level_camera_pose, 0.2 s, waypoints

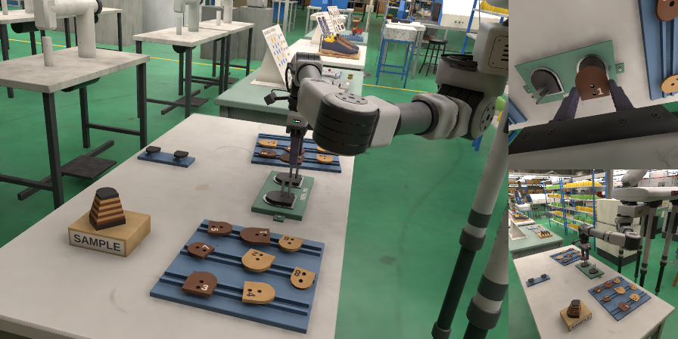R 138 406 1070, 0 100 0, 25 0 97, 54. Base. Camera 494, 3 39 92, 100 -8 0
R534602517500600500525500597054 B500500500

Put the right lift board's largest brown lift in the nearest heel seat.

R534603517501600500525499597046
